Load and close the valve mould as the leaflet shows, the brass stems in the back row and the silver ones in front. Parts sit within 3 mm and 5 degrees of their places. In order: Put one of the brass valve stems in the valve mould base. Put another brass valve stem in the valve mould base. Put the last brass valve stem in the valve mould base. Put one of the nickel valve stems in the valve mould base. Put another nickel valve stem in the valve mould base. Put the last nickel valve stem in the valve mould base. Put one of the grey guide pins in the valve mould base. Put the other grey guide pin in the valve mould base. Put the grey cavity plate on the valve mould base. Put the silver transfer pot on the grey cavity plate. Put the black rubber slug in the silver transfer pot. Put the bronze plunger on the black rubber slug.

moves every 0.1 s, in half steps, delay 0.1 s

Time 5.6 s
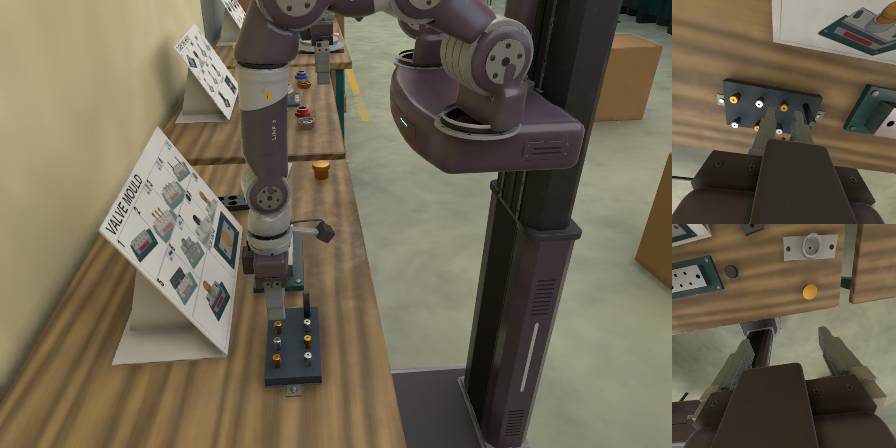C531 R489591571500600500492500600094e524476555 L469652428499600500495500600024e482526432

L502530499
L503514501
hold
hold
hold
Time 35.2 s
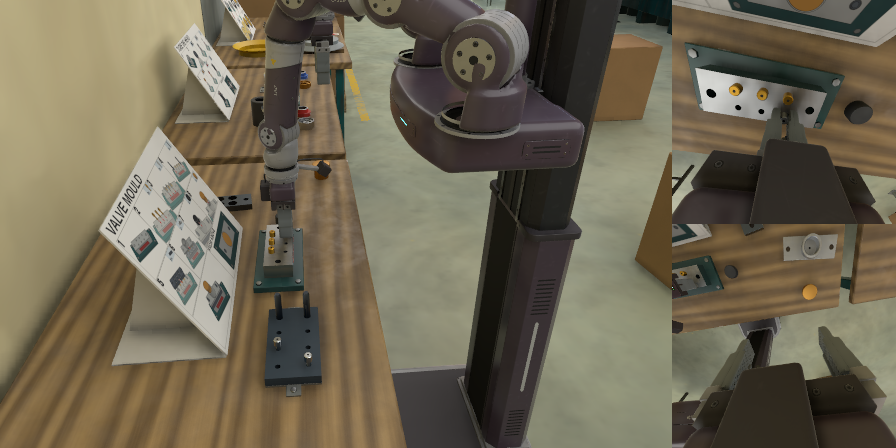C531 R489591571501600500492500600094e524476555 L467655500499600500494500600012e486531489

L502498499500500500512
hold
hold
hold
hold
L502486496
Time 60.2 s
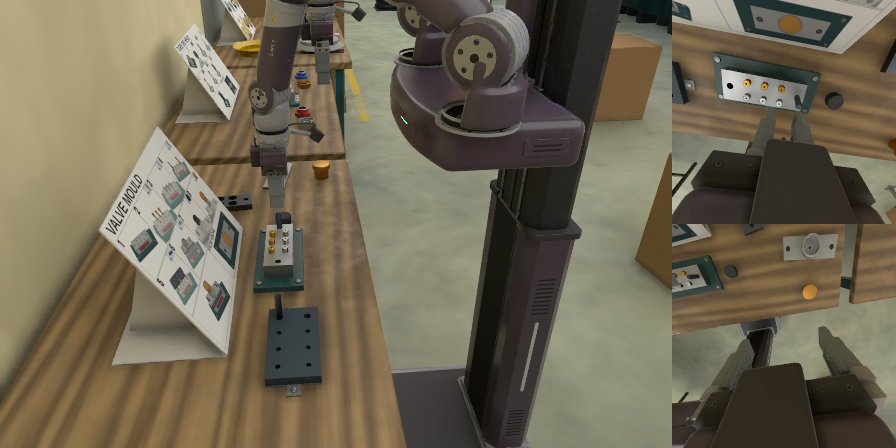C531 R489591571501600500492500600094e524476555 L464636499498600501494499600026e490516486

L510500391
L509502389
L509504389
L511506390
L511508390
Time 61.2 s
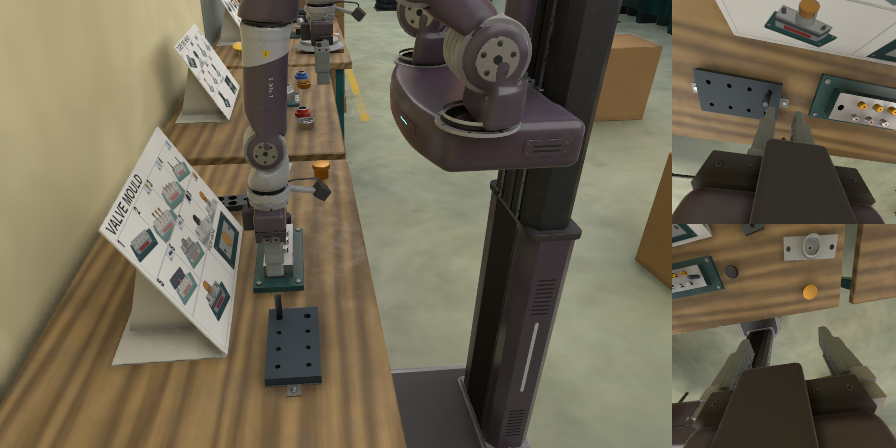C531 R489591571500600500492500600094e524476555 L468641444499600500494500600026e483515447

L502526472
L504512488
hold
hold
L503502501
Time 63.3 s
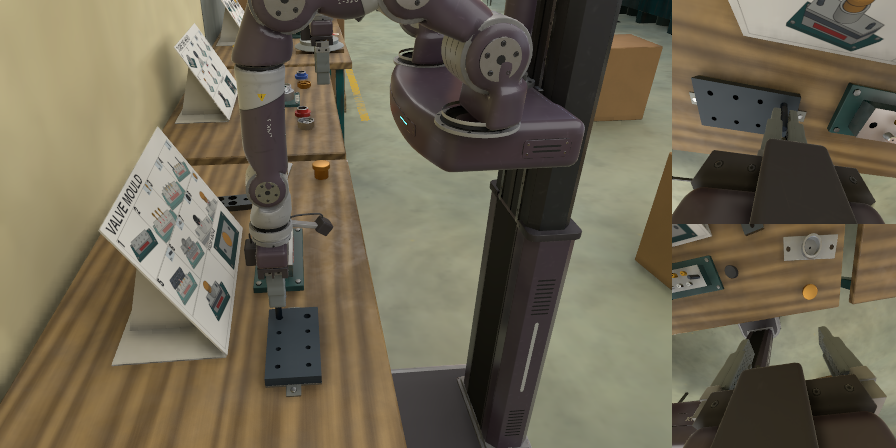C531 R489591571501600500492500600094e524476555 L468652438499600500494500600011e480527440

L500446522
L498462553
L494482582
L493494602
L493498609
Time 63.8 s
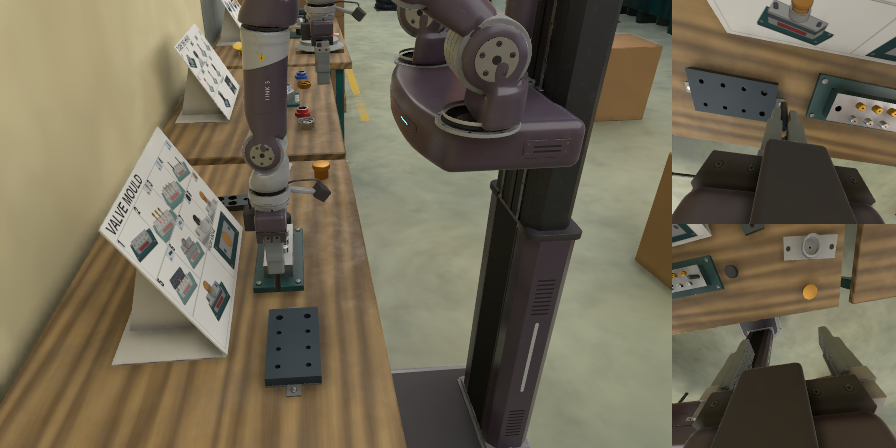C531 R489591571501600500492500600094e524476555 L467642451499600499494501600011e483517450

L494500604
L493500592
L498506564
L499510537
L500508514
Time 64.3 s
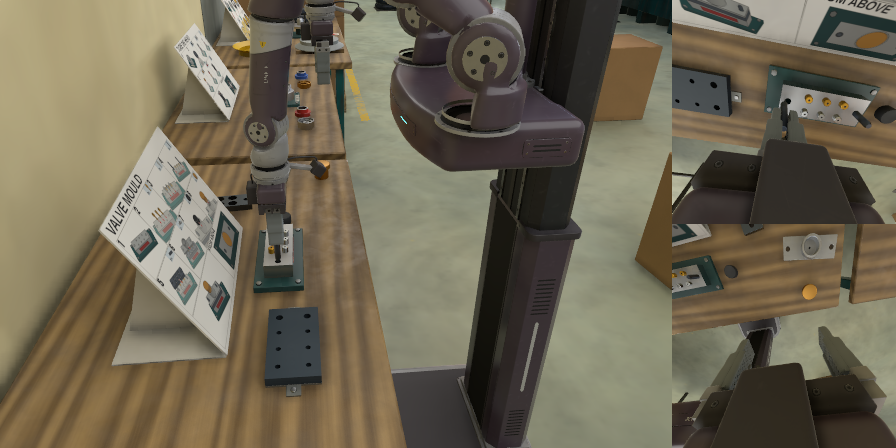C531 R489591571500600500492500600094e524476555 L465643474500600499494501600011e484518469

hold
hold
hold
hold
L501498497
L499500496
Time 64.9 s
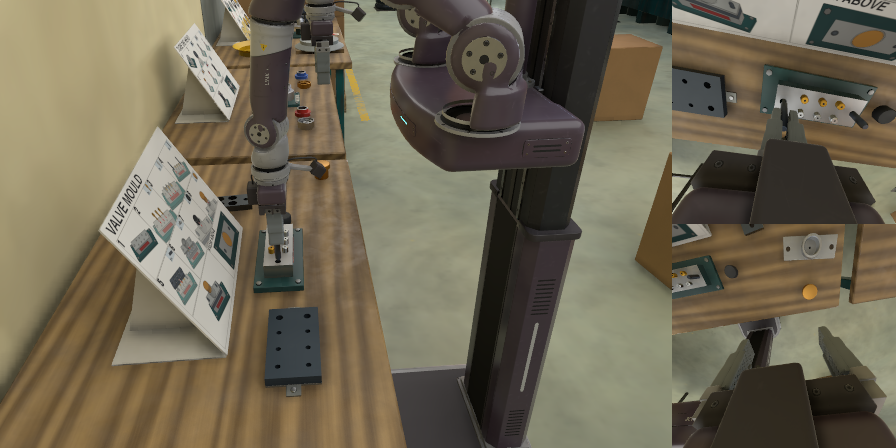C531 R489591571500600500492500600094e524476555 L465644475499600500494500600011e484519470

L501504497
L502508499
L502508499
L502510499
L503510498
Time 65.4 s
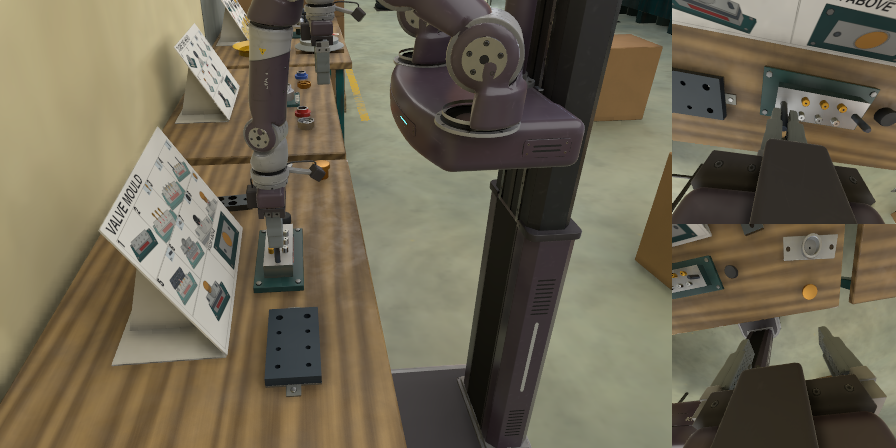C531 R489591571501600500492500600094e524476555 L465646475499600500494500600011e483521470

L502510499
L502510499
L502510499
L502510499
L502510499
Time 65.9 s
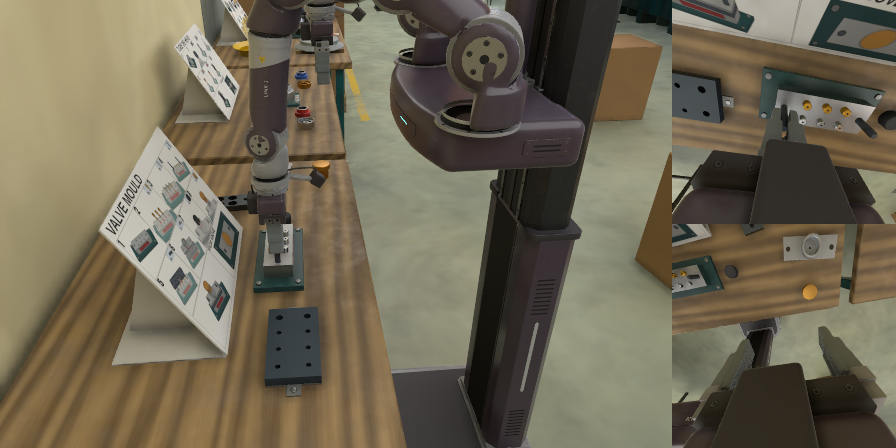C531 R489591571500600500492500600094e524476555 L465649475500600500494500600011e482524470

L502510499
L502510499
L503510498
L503506498
hold
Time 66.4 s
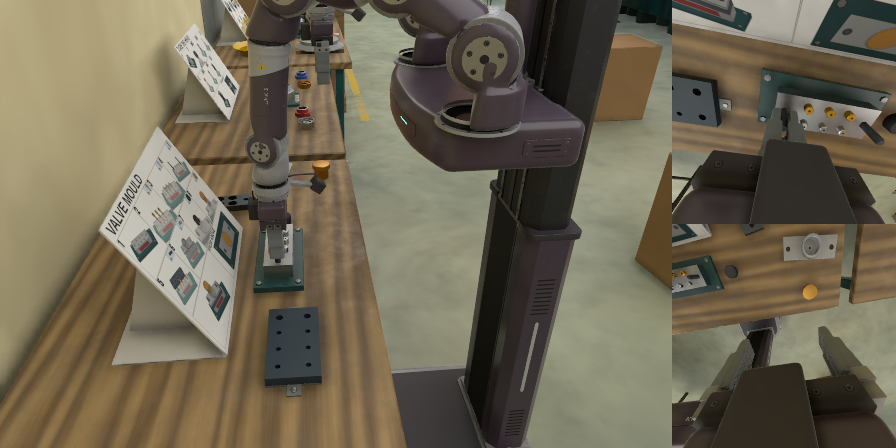C531 R489591571500600500492500600094e524476555 L465652475499600500494500600011e481527470

hold
L503498501500500500515
hold
hold
hold
R498498497 L502494499
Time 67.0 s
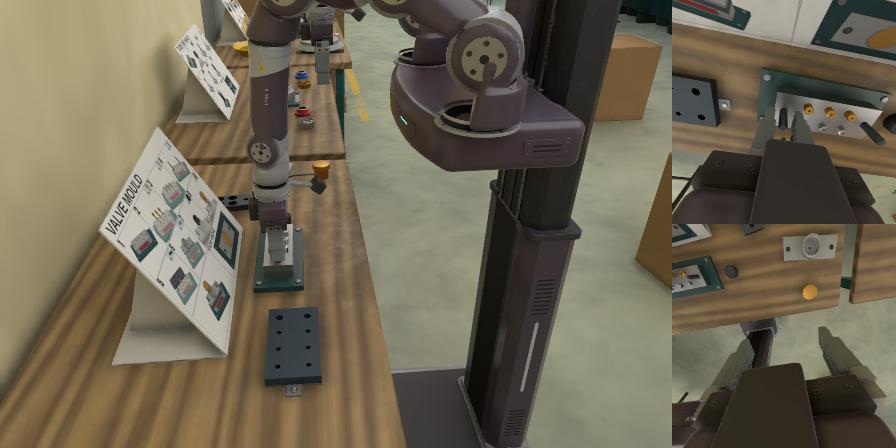C531 R489591571501600500492500600094e524476555 L465652475499600500494500600026e481527471

R477500492 L502474499
R454500486500498500500 L501448497
R426504478500496500500 L503422493
R409508473 L508406487
R402514471499496503500 L516400474500498500500
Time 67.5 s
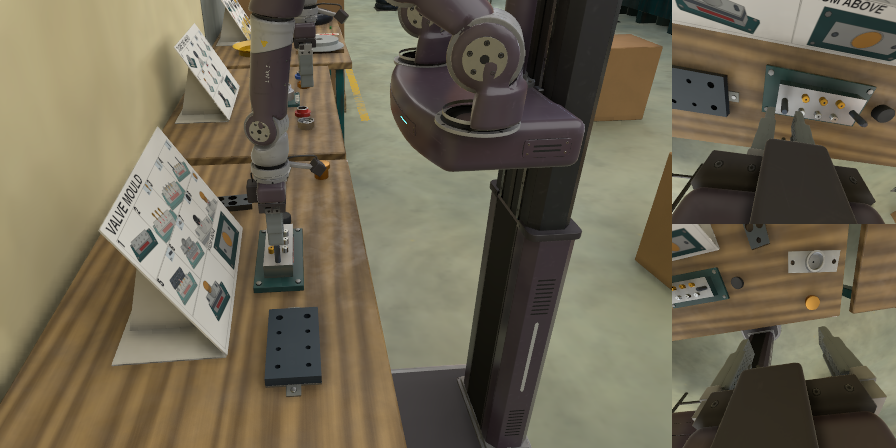C531 R477592568501600500491500600094e518478555 L465640474499600500494500600026e484518469

R399520470499496503484 L524404457500496500500
R401528469499496503500 L533418438499494498500
R402534471499496503500 L543434424499494498500
R406544473499496503500 L547450414501494497500
R411554474499496503500 L550464407501492497500
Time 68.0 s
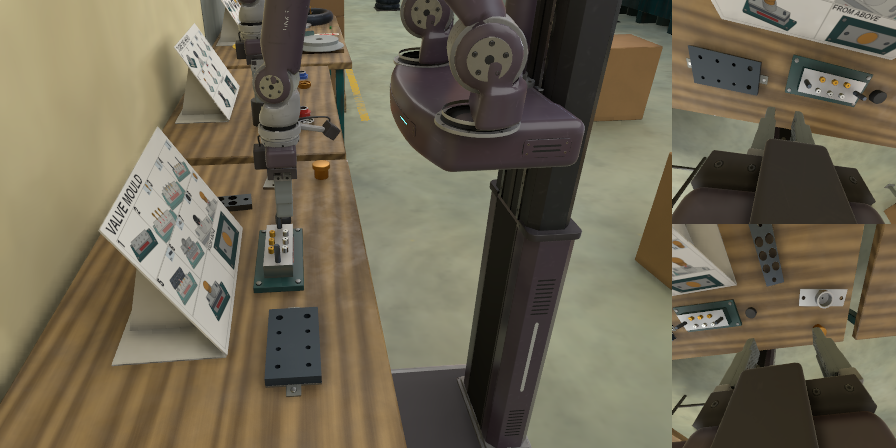C531 R451599560501600500487500599078e498488553 L473619460498600500490499600026e496497459

R418566476 L552480403499492498500
R425574479499498503500 L554488402499492498500
R436582481499496503500 L554494402499492498500
R443588484 L555498401497492499500
R452594487 L557500402497492499500
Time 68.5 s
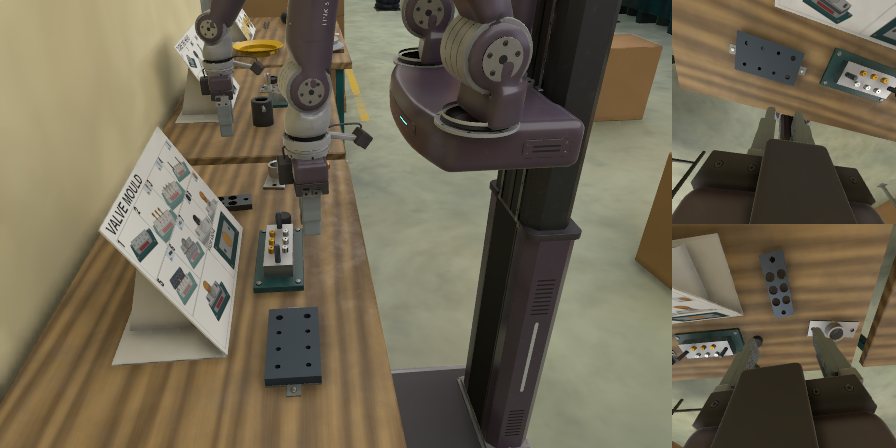C531 R431618555502600500484500599078e479508551 L486615435499600501483499599026e505490441

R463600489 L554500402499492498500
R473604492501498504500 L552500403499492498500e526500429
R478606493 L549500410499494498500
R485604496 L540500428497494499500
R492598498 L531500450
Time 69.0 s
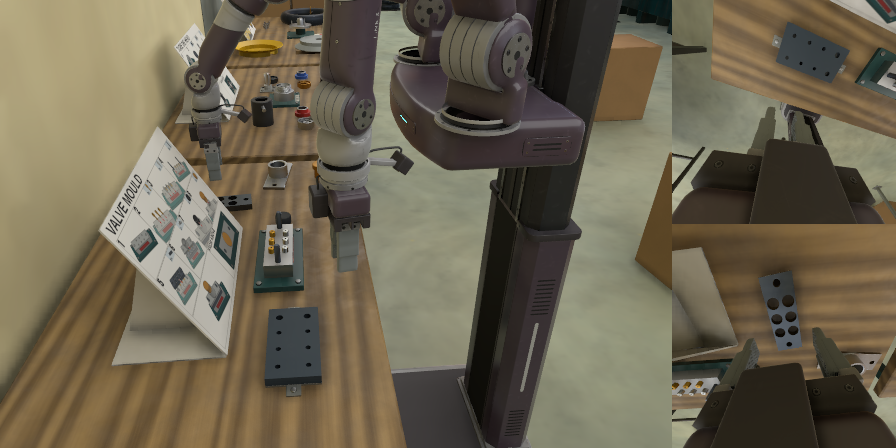C531 R422645552501600500483500599078e468533550 L499615410499600501477498597026e513490423

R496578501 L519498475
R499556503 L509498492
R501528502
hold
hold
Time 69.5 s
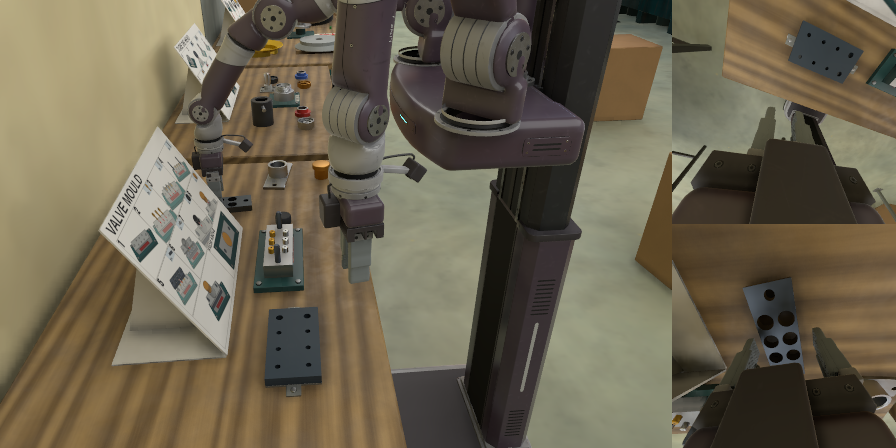C531 R421660552500600500483500599078e466551550 L501615406499600500476500597026e516490419

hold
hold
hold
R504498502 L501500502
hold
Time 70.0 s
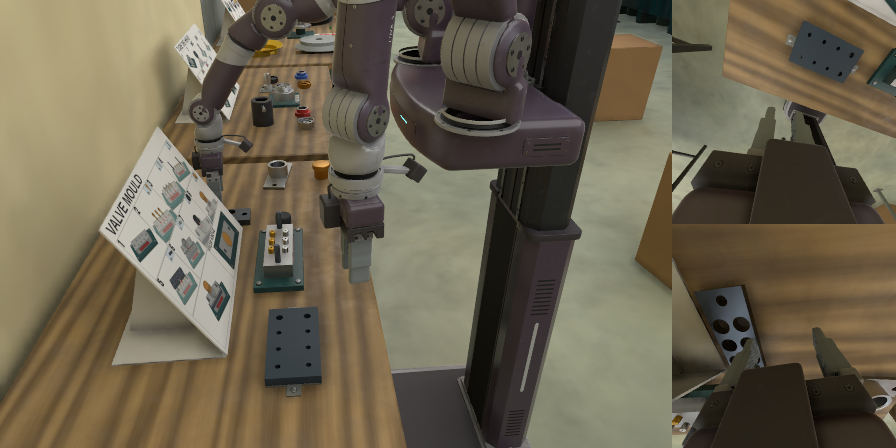C531 R421660552500600500483500599078e467551550 L502615406499600500476500597026e516490419

hold
R501494502
R501476502
R503454501 L501498502
R502430499
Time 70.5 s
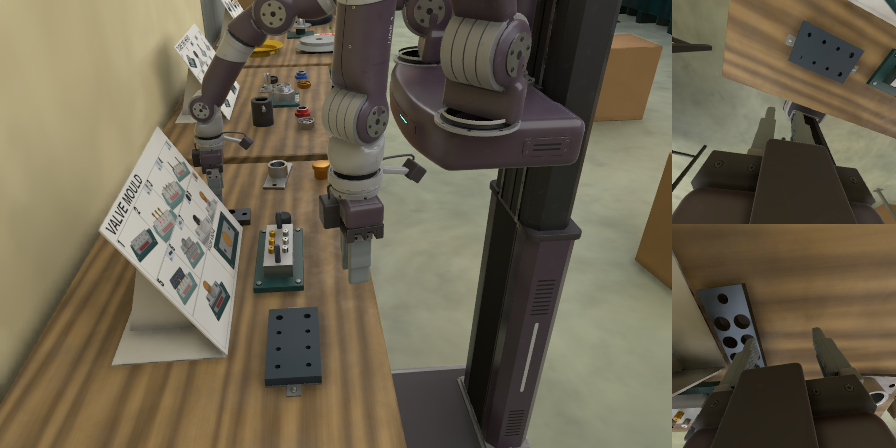C531 R421657552500600500483500599078e467549550 L501615406499600500476500597026e516490419

R501412497
R501400494
R503396491499502498500 L503498501
R503396486
R504398481499502498500
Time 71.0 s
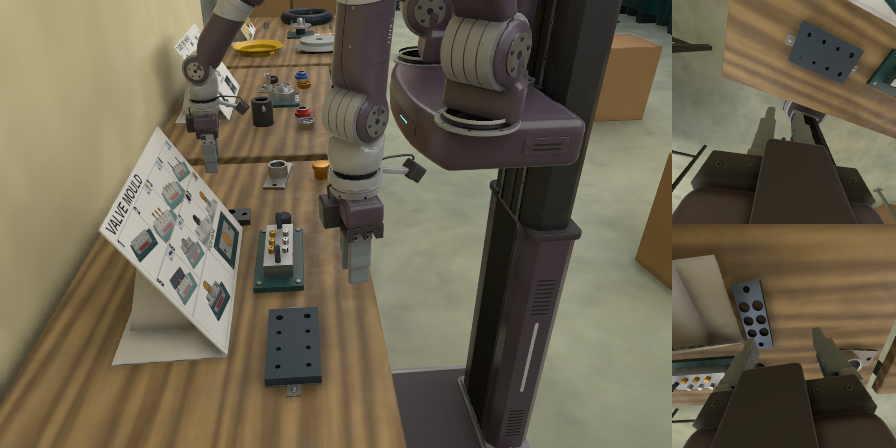C531 R421634550499600500484500599078e469529549 L501615406499600500476500597026e516490419

R506404469499504498500
R506412457
R508436445502506499500
R509464443502508499500
R509496453499506498500
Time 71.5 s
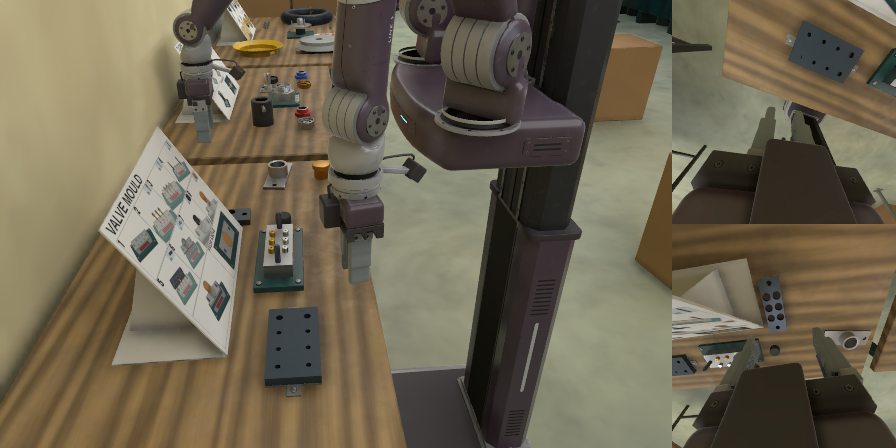C531 R423613540499600501488499599078e476512543 L501615406499600500476500597026e516490419

R504512471
R504512488
hold
R504500502
hold
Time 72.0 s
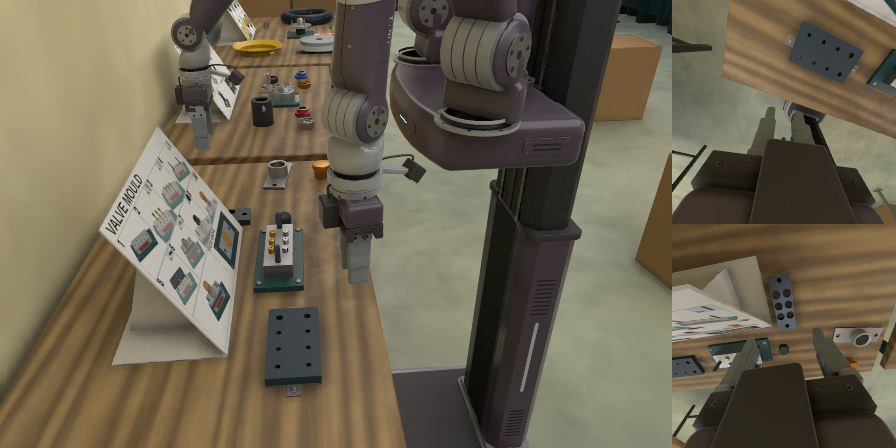C531 R423614534500600500490500599078e476512539 L501615406499600500476500597026e516490419

R503502501
R503520501500502500500
R504542502
R502568503
R502588503
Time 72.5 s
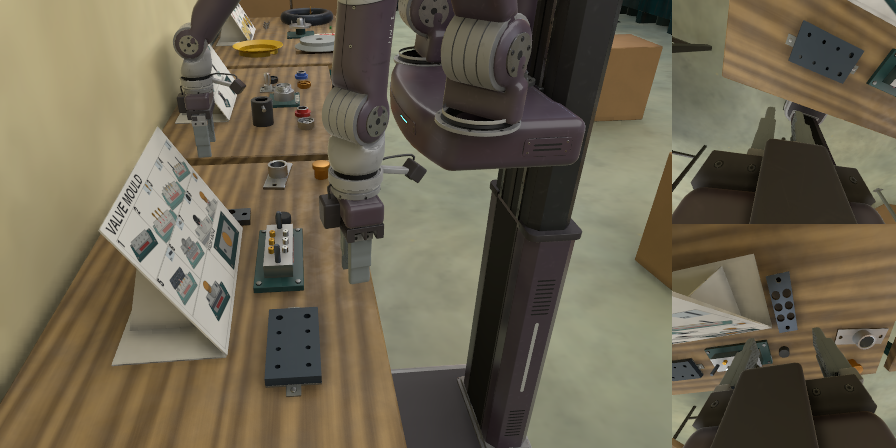C531 R424621534500600500490500600078e474515539 L501615406499600500476500597026e516490419

R504600502
R503602501
R503606501
R499612503
R499604503
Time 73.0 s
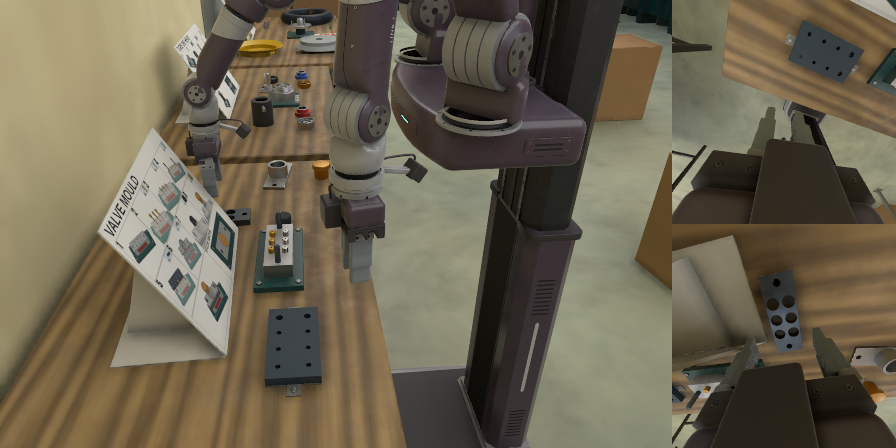C531 R424647534501600499490501600078e468535539 L502615406499600500476500597026e516490419

R502594503
R503570501
R501546502
R501522502
R501506502501500502460
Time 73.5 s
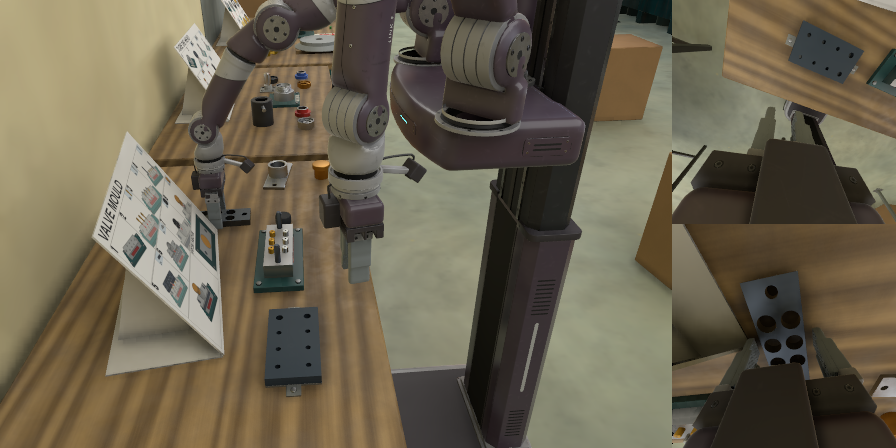C531 R424666535500600500490500600078e467554539 L501615406499600500476500597026e516490419

R501498502501500502460
R501498502501500502460
R501498502500500500490
R501494502500500500490
R501474502500500500490
R501446502
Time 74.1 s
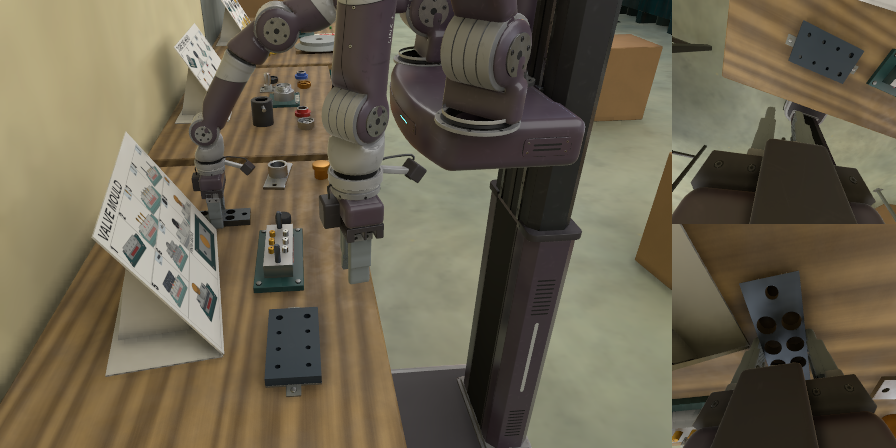C531 R424666535500600500490500599058e467555539 L501615406499600500476500597026e516490419

R497410499
R499384498
R499374498
R500374500
R498376501
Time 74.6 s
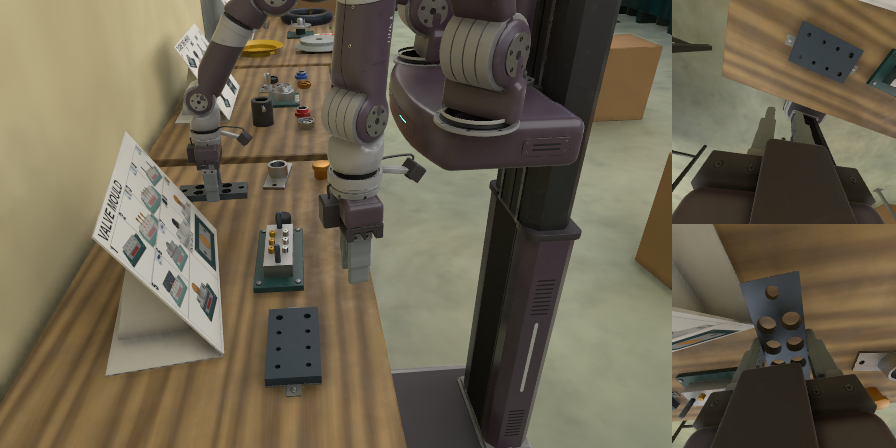C531 R424645535500600500490500599058e469535539 L501615406499600500476500597026e516490419

R498376501
R500378500
R500376500
R500376500
R500376500
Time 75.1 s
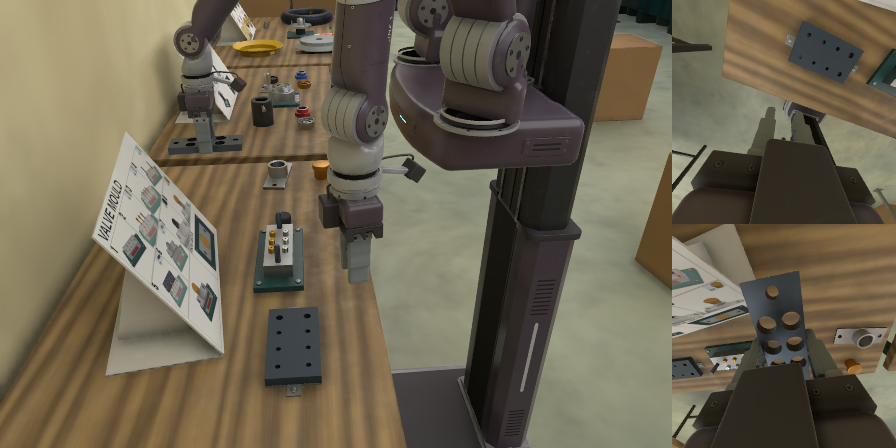C531 R424615535500600500490500599058e476512540 L501615406500600500476500597026e516490419

R500382500
R501394497501498502500
R509424489501490502500
R520454479498478501500
R532478466498466501500
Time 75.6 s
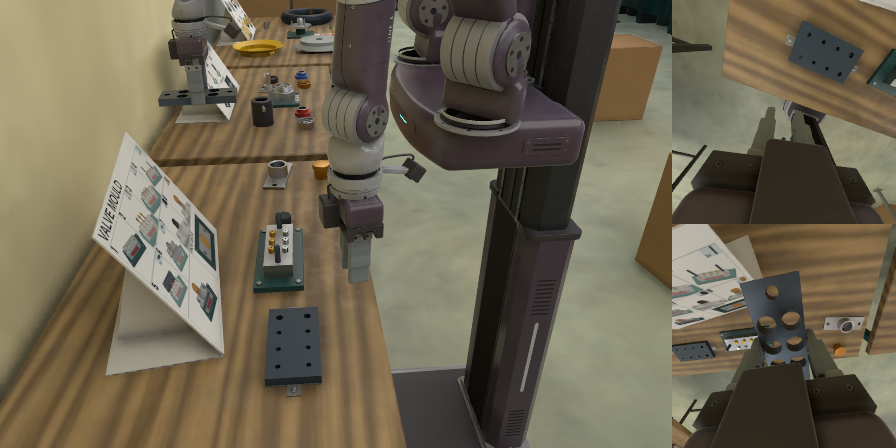C531 R425590534500600501487499599058e484498540 L501615406499600500476500597026e516490419

R541490454500456500500
R548498447500448500500
R553500444500444500500
R555504442500444500500
R553510444500444500500
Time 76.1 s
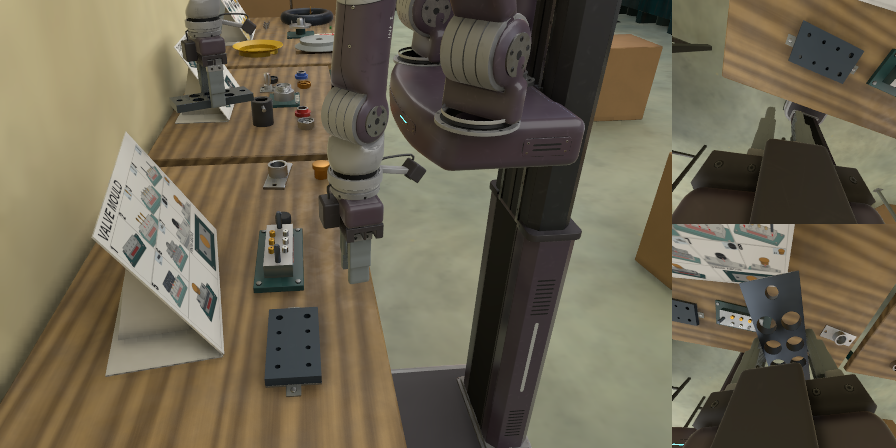C531 R435589522500600500448500585058e491493534 L501615406499600500476500597026e516490419

R552516445500444500500
R552522445500446500500
R551530448499448498500
R550536449500448500500
R549546451500450500500
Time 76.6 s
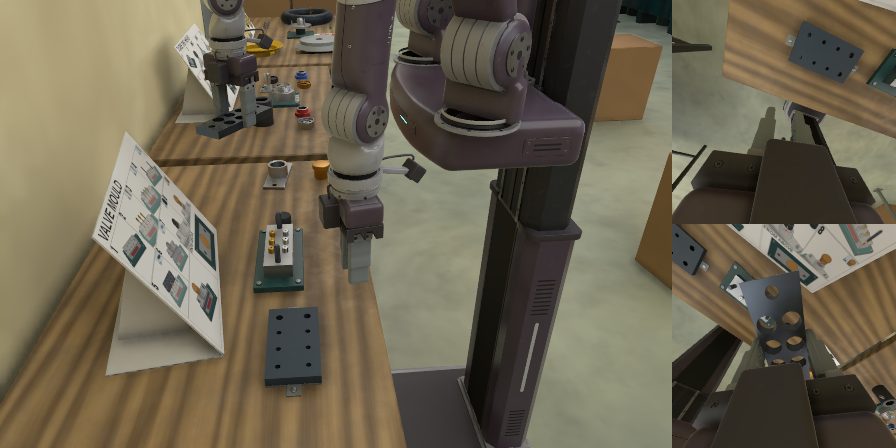C531 R449596507500600500413500549058e496492526 L501615406499600500476500597026e516490419

R546556454500454500500
R542568459500458500500
R535578463500462500500
R530586470500468500500
R526594477499476498500
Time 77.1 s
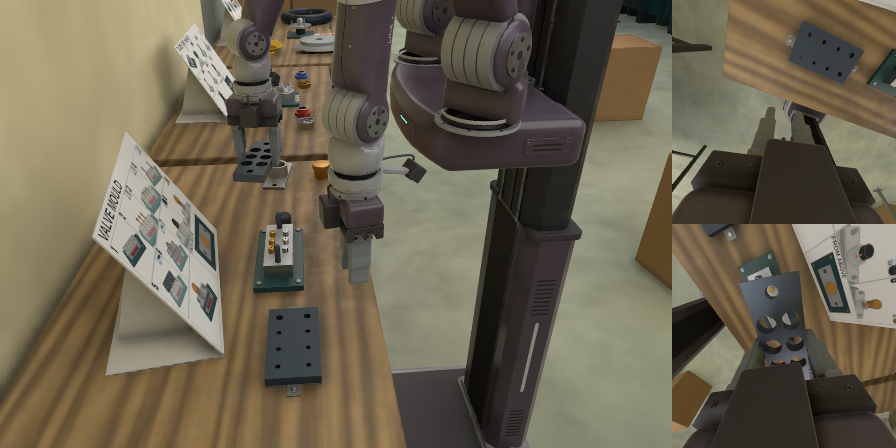C531 R459613495500600501400500509058e494500516 L501615406499600500476500597026e516490419

R520598486498484501500
R513594494498488501500
R508574497
R504550499
R501524502
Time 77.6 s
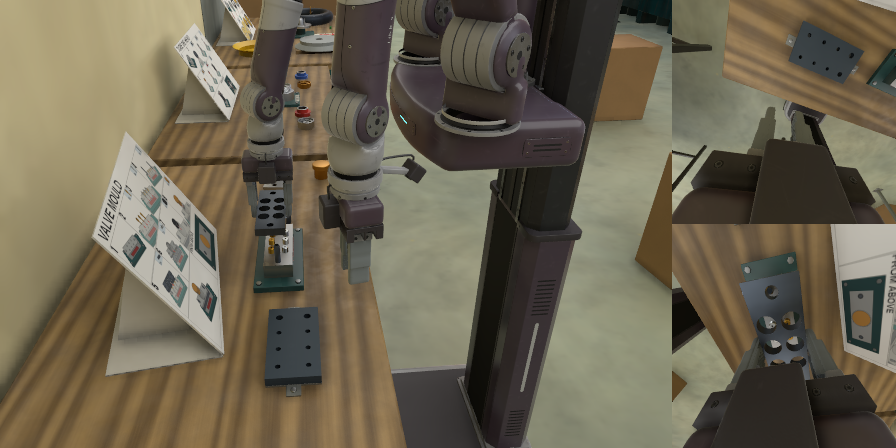C531 R463639491500600501400500494058e488519507 L501615406499600500476500597026e516490419

hold
hold
hold
R510498508500498500500
R517504510
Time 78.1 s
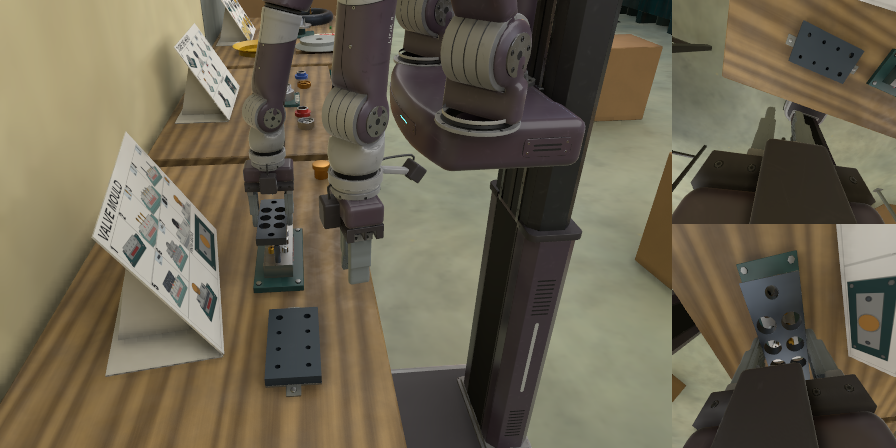C531 R463643491500600500400500494058e487522507 L501615406499600500476500597026e516490419

R516502509
hold
hold
R501494502
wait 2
R501496502
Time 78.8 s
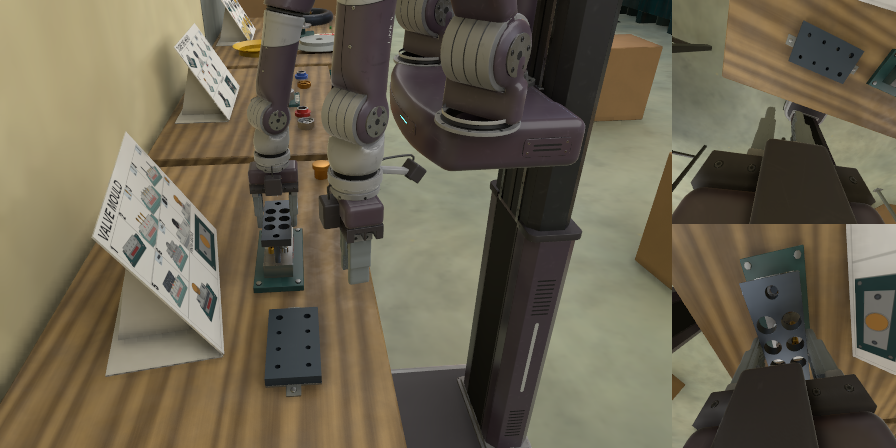C531 R466644492500600500400500494058e487522507 L501615406499600500476500597026e516490419

R501500502
R501504502
R501504502
R502504503
R502504503
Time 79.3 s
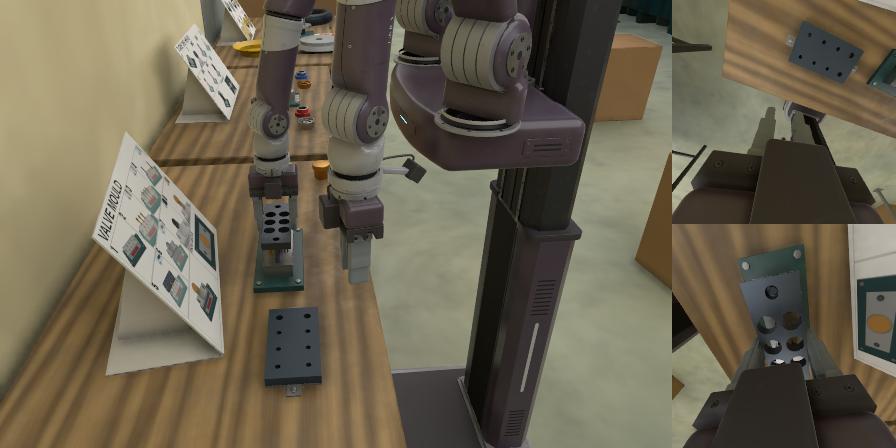C531 R465646492500600500400500494058e487524506 L501615406499600500476500597026e516490419

R502506503
R503506501
R503504501
R501504502
R502504503
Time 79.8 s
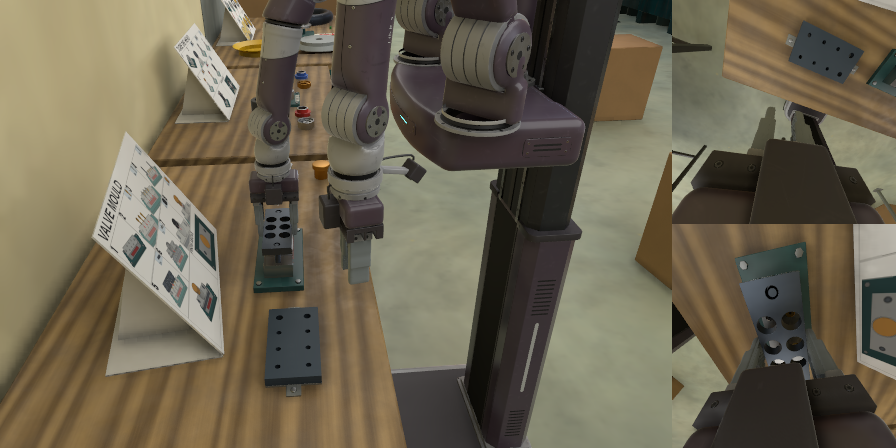C531 R465649492500600500400500494058e486527506 L501615406499600500476500597026e516490419

R502506503
R501506502
R501504502
R503504501
R503504501
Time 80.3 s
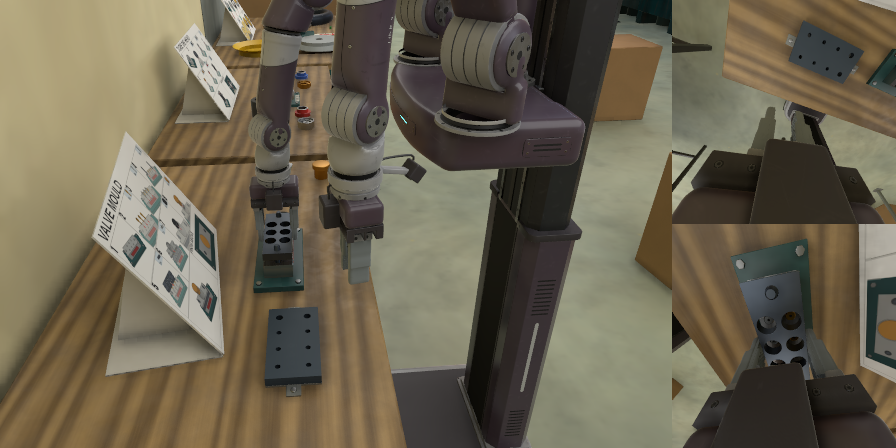C531 R465652492500600500400500494058e485530506 L501615406499600500476500597026e516490419

R502506503
R502506503
R502504503
R501498502
hold
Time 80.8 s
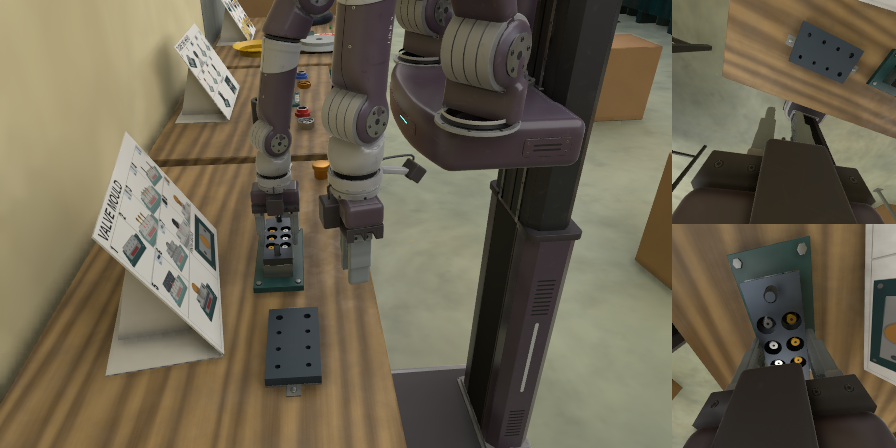C531 R465655492500600500400500493058e485533505 L501615406499600500476500597026e516490419

hold
hold
hold
hold
hold
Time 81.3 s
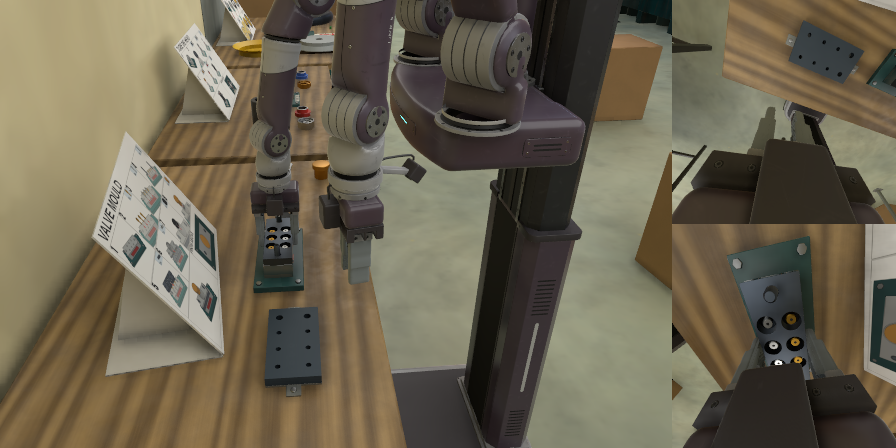C531 R465655492500600500400500494058e485533505 L501615406499600500476500597026e516490419

R503500501501500502520
hold
R504500502500500500500
R502498503
R500496507
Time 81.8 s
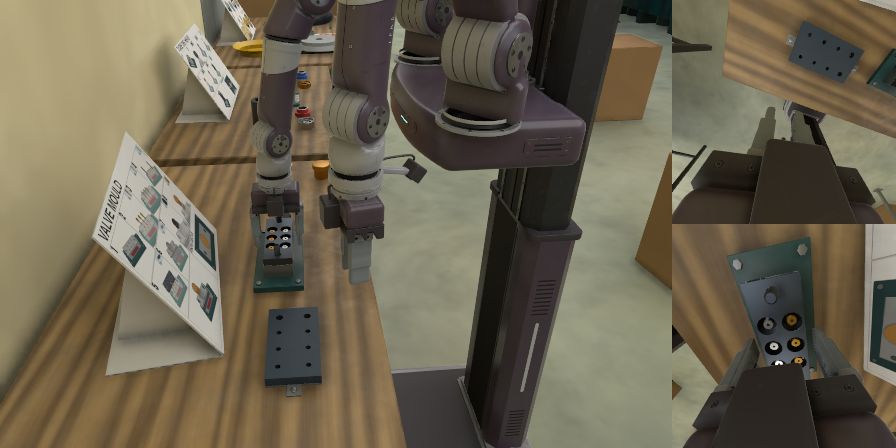C531 R466655492500600500400500493078e485533505 L502615406499600500476500597026e516490419

R500482522
R498470543
R495470574500502500500
R492480598500504500500
R491488613500506500500
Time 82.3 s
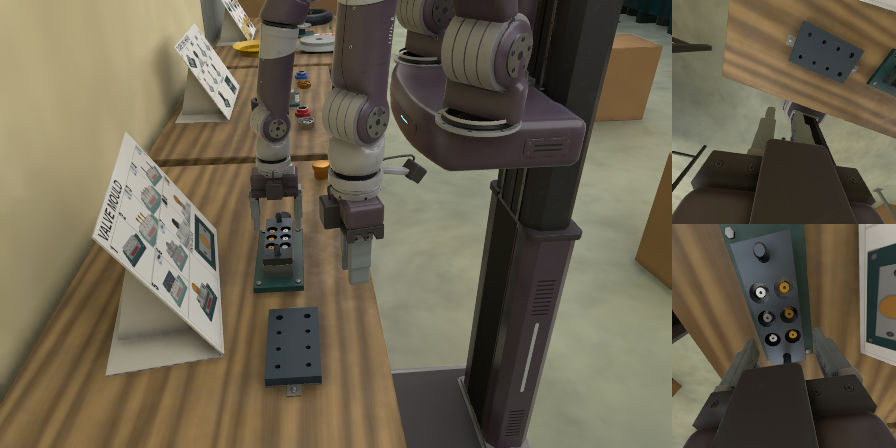C531 R464650503500600500400500494078e483528511 L501615406499600500476500597026e516490419

R491492618
R491496618502504499500
R493498617502506499500
R490500616
R490500616501504502500
